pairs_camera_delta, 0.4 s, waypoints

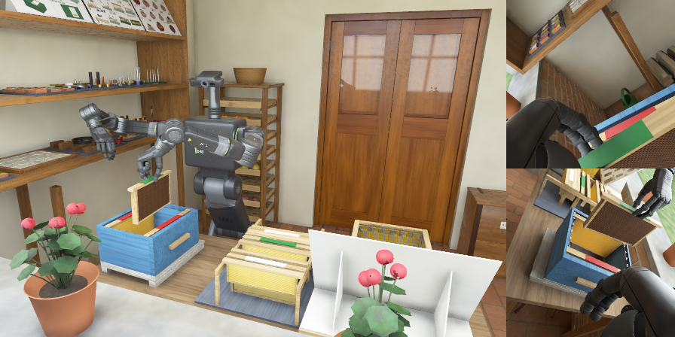R -669 -55 1675, -1 96 27, 74 19 -65, 28, tips 15 25 124, 23 67 126, 7 68 125, -10 40 66, -21 39 59. L -387 36 1376, -6 96 28, 96 13 -23, 16, tips 15 -30 124, 24 -61 125, 6 -61 125, -10 -43 56, -22 -42 51. Base. Camera 785, 1 -96 -27

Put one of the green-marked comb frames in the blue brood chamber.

R: position x=+1 y=+0 z=-1 rotation rx=+0.1 ry=-0.1 rz=+0.1 grip=+1 thumb thumb_x=+0 thumb_y=+0 thumb_z=+0 index index_x=+0 index_y=+0 index_z=+0 middle middle_x=+0 middle_y=+0 middle_z=+0 ring ring_x=+0 ring_y=+0 ring_z=+0 little little_x=-1 little_y=+0 little_z=-1 | L: position x=-40 y=+27 z=+39 rotation rx=-0.1 ry=+7.8 rz=+2.5 grip=-14 thumb thumb_x=+4 thumb_y=-28 thumb_z=-11 index index_x=-3 index_y=+14 index_z=-5 middle middle_x=-1 middle_y=+12 middle_z=-6 ring ring_x=+0 ring_y=+0 ring_z=-1 little little_x=+1 little_y=+0 little_z=+0 | base forward=+0 left=+0 turn_left=+0.0
